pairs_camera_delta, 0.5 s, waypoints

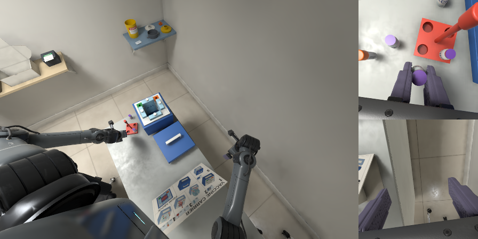R 315 193 773, -1 40 92, 78 -57 26, 94. L -410 109 939, -8 6 100, 98 -20 9, 23. Base. Camera 1002, 0 -42 -91

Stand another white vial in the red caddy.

R: position x=+0 y=+0 z=+0 | L: position x=-1 y=-29 z=+52 rotation rx=+0.0 ry=+1.2 rz=+2.6 grip=-6 | base forward=+0 left=+0 turn_left=+0.0
